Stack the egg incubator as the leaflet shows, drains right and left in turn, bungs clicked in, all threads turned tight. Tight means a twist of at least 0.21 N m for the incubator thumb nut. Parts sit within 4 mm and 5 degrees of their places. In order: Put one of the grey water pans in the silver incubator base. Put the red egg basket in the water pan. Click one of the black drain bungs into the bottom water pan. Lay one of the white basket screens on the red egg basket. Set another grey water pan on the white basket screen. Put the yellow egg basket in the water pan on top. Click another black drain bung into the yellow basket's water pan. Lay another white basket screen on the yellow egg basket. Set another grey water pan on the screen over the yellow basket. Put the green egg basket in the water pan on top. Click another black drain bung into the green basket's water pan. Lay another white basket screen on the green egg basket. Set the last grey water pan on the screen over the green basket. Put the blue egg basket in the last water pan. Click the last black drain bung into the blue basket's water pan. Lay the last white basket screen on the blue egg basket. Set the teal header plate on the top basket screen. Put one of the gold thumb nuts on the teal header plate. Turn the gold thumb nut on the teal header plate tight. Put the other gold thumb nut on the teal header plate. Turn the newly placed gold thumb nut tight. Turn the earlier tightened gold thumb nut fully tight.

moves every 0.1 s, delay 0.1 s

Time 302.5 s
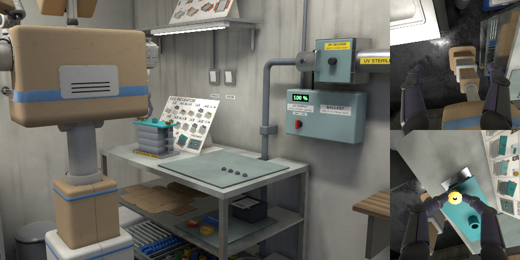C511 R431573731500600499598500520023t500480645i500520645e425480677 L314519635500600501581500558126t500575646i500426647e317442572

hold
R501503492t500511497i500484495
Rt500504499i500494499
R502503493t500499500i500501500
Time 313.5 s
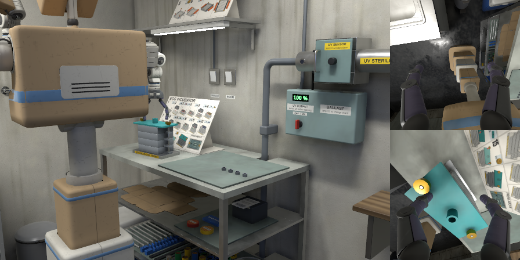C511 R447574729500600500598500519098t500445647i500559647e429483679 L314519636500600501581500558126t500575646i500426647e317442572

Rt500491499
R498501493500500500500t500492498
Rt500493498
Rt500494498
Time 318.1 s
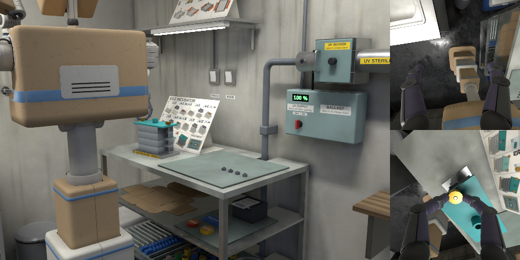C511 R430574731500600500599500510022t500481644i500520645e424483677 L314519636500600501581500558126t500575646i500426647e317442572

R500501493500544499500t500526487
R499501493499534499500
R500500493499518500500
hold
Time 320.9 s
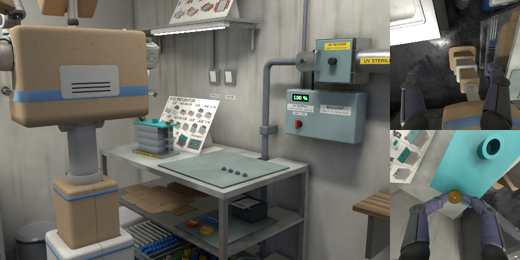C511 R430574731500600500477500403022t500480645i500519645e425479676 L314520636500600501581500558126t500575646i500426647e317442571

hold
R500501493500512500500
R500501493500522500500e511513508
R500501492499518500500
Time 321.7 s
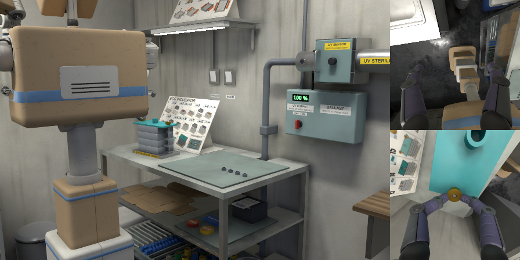C511 R429574731500600500457500410020t500480645i500517645e425479676 L314520636500600501581500558126t500575646i500426647e317442571

Rt500508497i500489496
Rt500499500i500501500
Rt500497500i500503500
R503501492t500496500i500505500
Rt500493500i500511500
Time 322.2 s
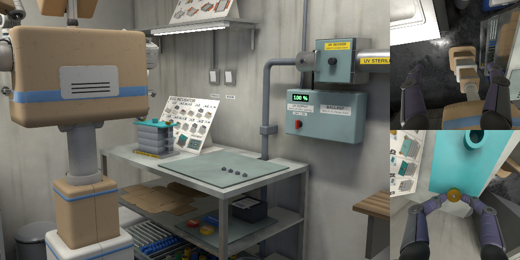C511 R430574731500600500456500410028t500475645i500520645e425479676 L314519636500600501581500558126t500575646i500426647e317442571

Rt500492501i500510501
Rt500496501i500507501
Rt500500501
hold
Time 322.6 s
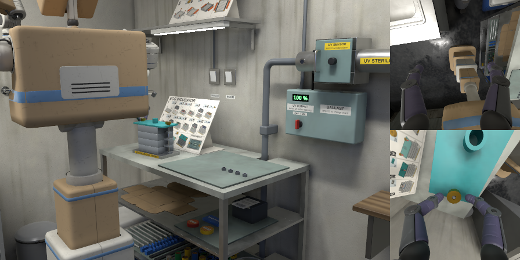C511 R430574731500600500456500410042t500470646i500529646e425479676 L314520636500600501581500558126t500575646i500426647e317442572

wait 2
R502501494t500505500i500495500
R503501495
Rt500505500
Rt500505500i500495500
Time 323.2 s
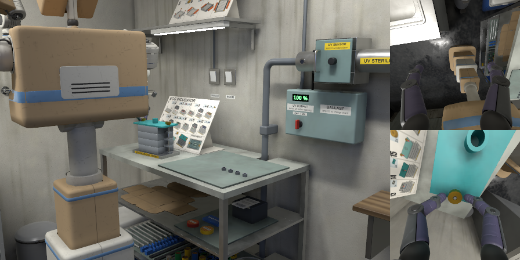C511 R431574731500600500456500410033t500475646i500525646e426479677 L314520636500600501581500558126t500575646i500426647e317442572

Rt500505500i500496500
Rt500505500i500496500
Rt500505500i500501500
R500501494500502500500t500511496i500484495
R500501493500514500500t500522489i500467484
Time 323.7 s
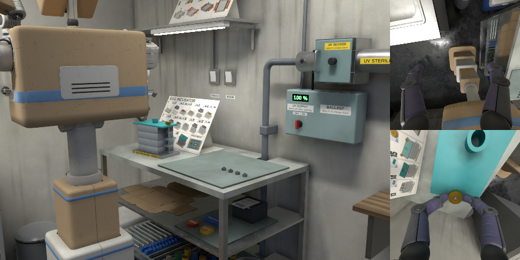C511 R431574731500600500456500410026t500480647i500523647e426479677 L314520636500600501581500558126t500575646i500426647e317442572

R500501493499525500500t500530483i500455473e511513508
R500501493499521500500i500457475
Rt500530484i500458475
hold
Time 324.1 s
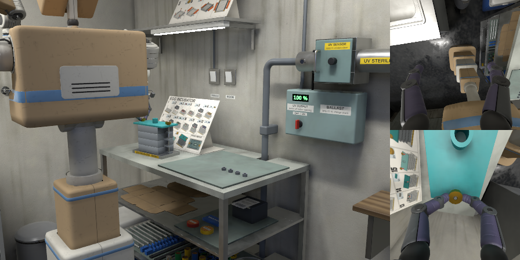C511 R431574731500600500434500425021t500482645i500519646e426479677 L314520636500600501581500558126t500575646i500426647e317442572

hold
R500500493500507500500
R500500493500513499500
R500500493500510499500
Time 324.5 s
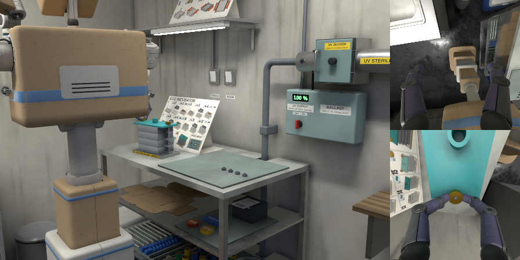C511 R431574731500600500430500429021t500482645i500519646e426479677 L314520636500600501581500558126t500575646i500426647e317442571

hold
hold
R500500493499508500500
R500500493499513500500e510515508
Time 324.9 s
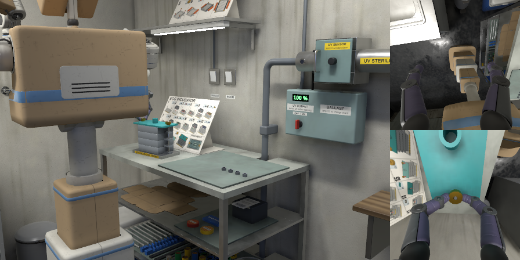C511 R431574731501600500426500433021t500482645i500519646e426478677 L314520636500600501581500558126t500575646i500426647e317442571

R500500493500510500500
hold
hold
hold
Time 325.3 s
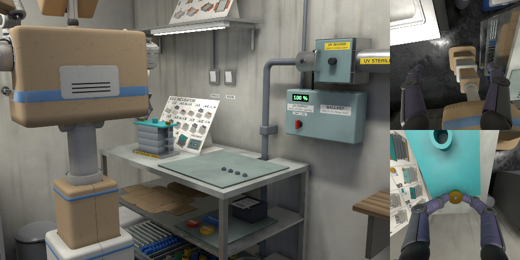C511 R431574731500600500419500442021t500482645i500519646e426479677 L314520636500600501581500558126t500575646i500426647e317442571

R500500493499508500500
R500500493499514500500e512515509
R500500493500511500500
hold
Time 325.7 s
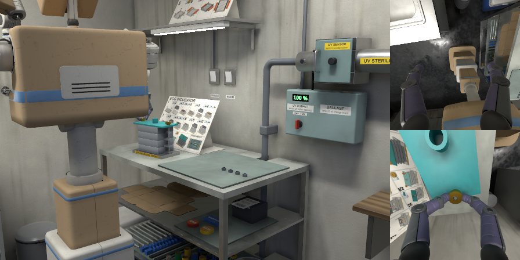C511 R431574731500600499413500451021t500482645i500520646e426480677 L314519636500600501581500558126t500575646i500426647e317442571

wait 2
Rt500523489i500466483
Rt500508497i500488496
Rt500499500i500501500
Rt500497500i500503500
Rt500496500i500505500
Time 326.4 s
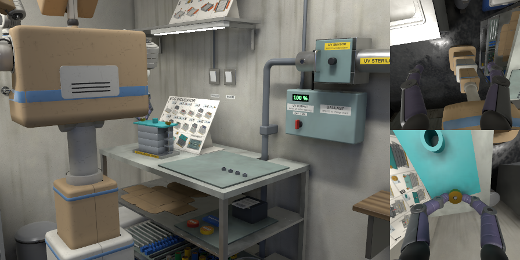C511 R431574731500600500412500453025t500480646i500521646e425479677 L314520636500600501581500558126t500575646i500426647e317442571

Rt500492500i500508500
Rt500491500i500506500
Rt500495500
R501500493
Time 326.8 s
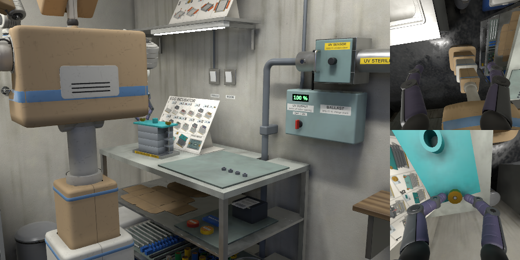C511 R431574731500600500411500453040t500471646i500528646e425479677 L314520636500600501581500558126t500575646i500426647e317442572

R502490493499498500500
R504480491499495500500i500500501
R511478484500486500500
R519483477500477500500
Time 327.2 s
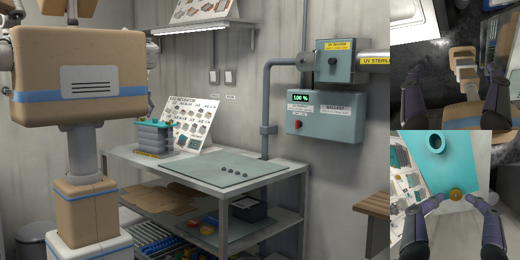C511 R432569731500600500414500450041t500471646i500529646e425475675 L314520636500600501581500558126t500575646i500426647e317442572

R525490473499470500500
R527497473499467500500
R528500473499465500500
R528500473499465500500e501507503
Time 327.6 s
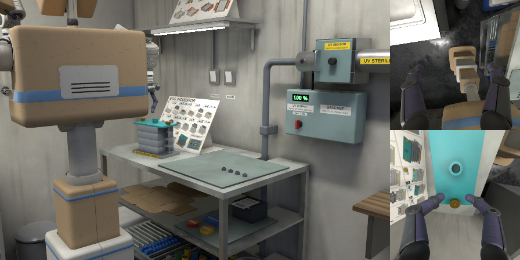C511 R442565722500600501443500418041t500471646i500528647e421475673 L314520635500600501581500558126t500575646i500426647e317442572

R527500472500465499500e502505503
R528500472500465499500e504500502
R528500472500464499500e506502504
R529500473499464500500e508501505
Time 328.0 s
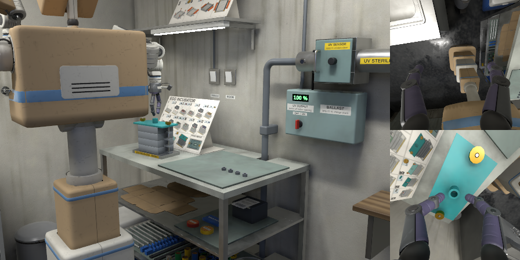C511 R453565712500600501488501401041t500471646i500528647e421473672 L314520635500600501581500558126t500575646i500426647e317442572

R528501473499465500500e508501505
R527503475499467499500e507505506
R521508480500474499500
R514512485500482500500
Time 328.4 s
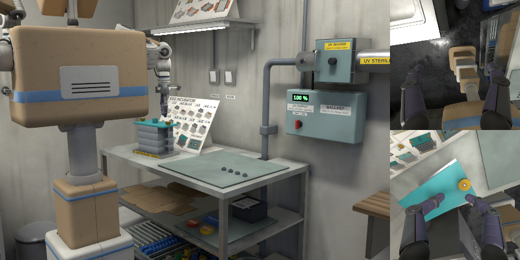C511 R464566703500600501535501406041t500471646i500528647e424474675 L314519636500600501581500558126t500575646i500426647e317442572

R507509490500490500500
R503503495
hold
R501500497
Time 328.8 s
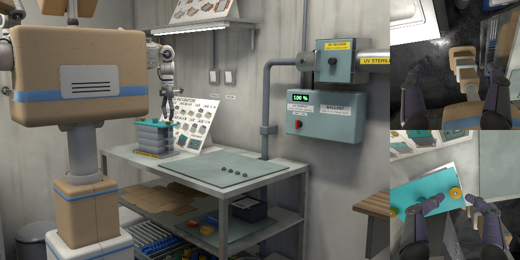C511 R466569700500600501546501411041t500471646i500528647e425476676 L314520636500600501581500558126t500575646i500426647e317442572

hold
R501505497
R501510497
R501512497499500500500
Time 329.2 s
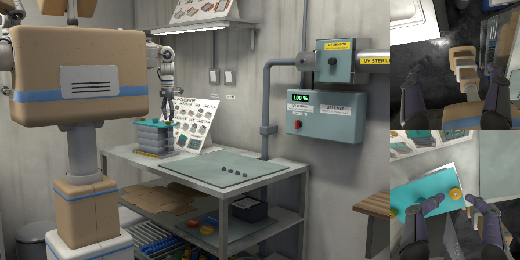C511 R467571700500600500546500411041t500471646i500528647e425478676 L314520636500600501581500558126t500575646i500426647e317442572

R501511497
R501507497
hold
hold
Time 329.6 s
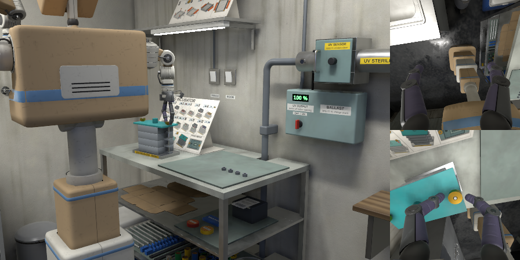C511 R467574700500600500546500411041t500471646i500528647e426480677 L314520636500600501581500558126t500575646i500426647e317442572

hold
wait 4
Rt500504501i500494500
hold
Rt500504500
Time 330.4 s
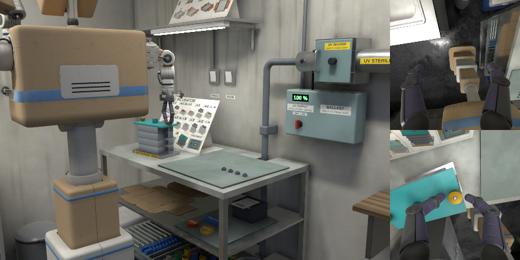C511 R467574700500600500546500411035t500474646i500525647e426480677 L314520636500600501581500558126t500575646i500426647e317442572

Rt500506500i500494500
Rt500506500i500494500
R501500497500503500500t500505500i500497500
R501500498501518500500t500505498i500491497
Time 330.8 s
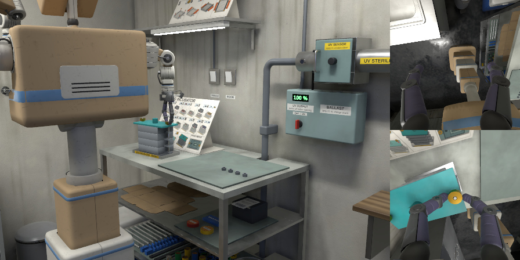C511 R467574700500600500545500411027t500478647i500522648e426480677 L314520636500600501581500558126t500575646i500426647e317442572

R501500498501533500500t500517493i500474488
R501500497500542500500t500527486i500459476
R500499497500541500500t500530484i500456472
R500499498500527500500
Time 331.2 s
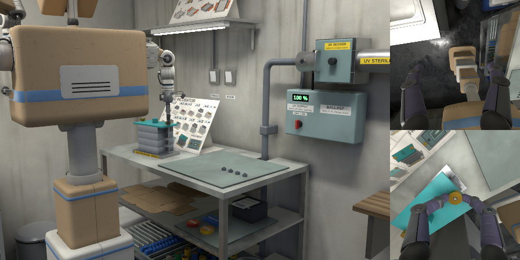C511 R467575700500600500495500400021t500482645i500519646e426478677 L314520636500600501581500558126t500575646i500426647e317442572

R500498497500511500500t500528485i500457473
R500498497
Ri500457474
R500498498500502501500
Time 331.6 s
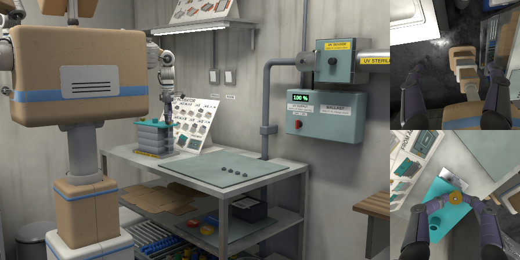C511 R467575700501600500485500401021t500482645i500519646e427478677 L314520636500600501581500558126t500575646i500426647e317442572

R500498498500514501500
R500498497501528500500
R500498497501535500500e500494498
R500498498500534500500
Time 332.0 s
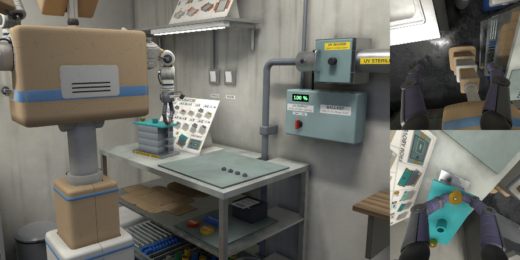C511 R467575700500600500454500411021t500482645i500519646e428476677 L314520636500600501581500558126t500575646i500426647e317442572

R500498498500522500500
R500498498500509500500
hold
hold
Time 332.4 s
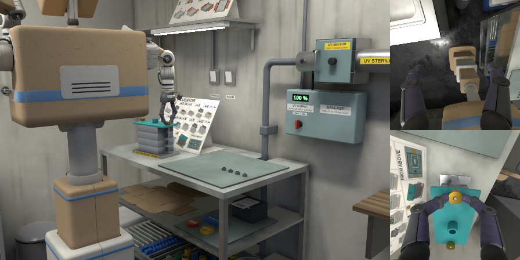C511 R467575700500600500437500422021t500482645i500519646e428474677 L314520636500600501581500558126t500575646i500426647e317442572

R500498498500522500500
R500498498501541500500
R500498498501534500500
R501498498500514500500
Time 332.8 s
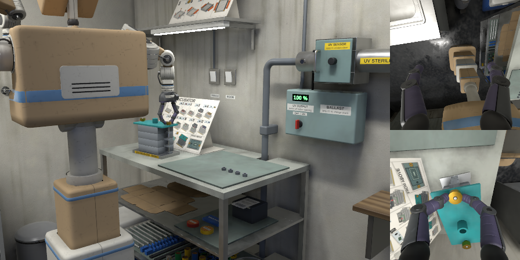C511 R467574700500600500413500451021t500482645i500519646e429473676 L314520636500600501581500558126t500575646i500426647e317442572

hold
hold
R501499497501516500500
R501499497501530500500
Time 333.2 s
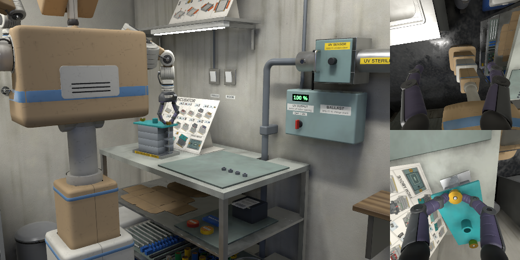C511 R467575700500600500409500460021t500482645i500519646e430472676 L314520636500600501581500558126t500575646i500426647e317442572

R501498498500524500500
R501498498500511500500
hold
hold
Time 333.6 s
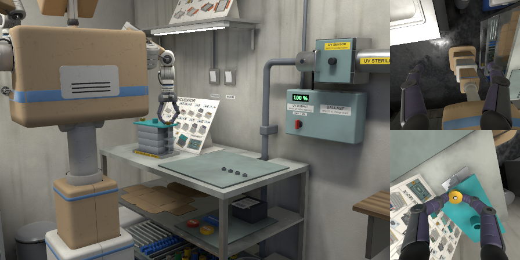C511 R467574700500600500402500480021t500482645i500519646e431471676 L314520636500600501581500558126t500575646i500426647e317442572

R501499497500512500500
R501499497500522500500
R501498497500517500500
hold
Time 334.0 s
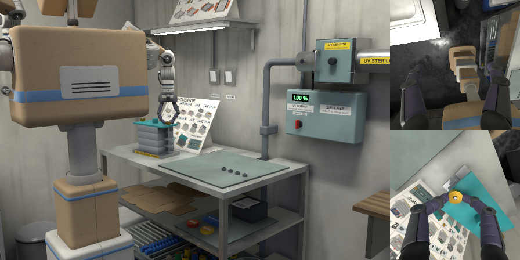C511 R467574700500600500400500499021t500482645i500519646e431470676 L314520636500600501581500558126t500575646i500426647e317442572

R500499497500502500500
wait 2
Rt500522490i500466482
Rt500508497i500487496
Rt500499500i500501500
R501499497t500497500i500503500
Rt500496500i500505500
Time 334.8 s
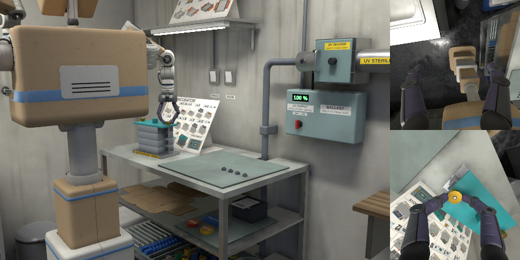C511 R467574700500600500400500500026t500479645i500521646e431470676 L314520636500600501581500558126t500575646i500426647e317442572

Rt500485500i500516500
Rt500484500
Rt500489500i500511500
hold
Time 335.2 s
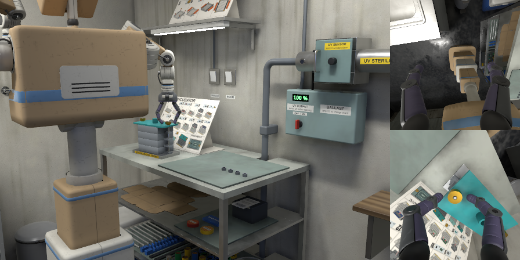C511 R467574700500600500400500500054t500464645i500535646e431470676 L314520636500600501581500558126t500575646i500426647e317442572

Rt500500501
R501498497
R501489497
R499478499
R494469505
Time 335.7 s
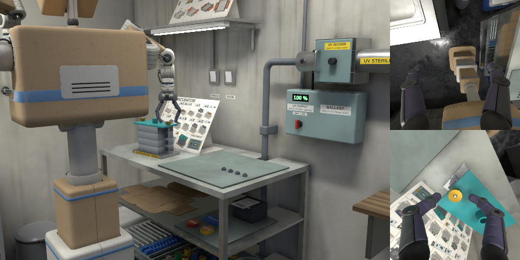C511 R466570700500600500400500501055t500464646i500535646e431467674 L314520636500600501581500558126t500575646i500426647e317442572

R488467512
R480472522
R473477531e499494496
R469480534
